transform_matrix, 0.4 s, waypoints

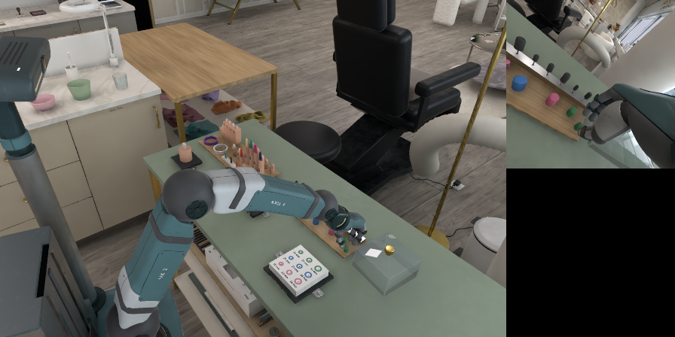R 658 93 50, 4 1 -100, 99 12 4, 20, tips 15 29 125, 24 64 126, 6 64 125. Camera 160 -538 870, 26 76 -59, 94 -33 -1
matrix: -0.124 0.991 0.040 0.658 0.992 0.124 0.008 0.093 0.003 0.041 -0.999 0.050; gripper: 0.020; thumb: 0.015 0.029 0.125; index: 0.024 0.064 0.126; middle: 0.006 0.064 0.125

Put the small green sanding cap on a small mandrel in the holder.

matrix: -0.122 0.992 0.041 0.656 0.992 0.122 0.006 0.093 0.001 0.041 -0.999 0.026
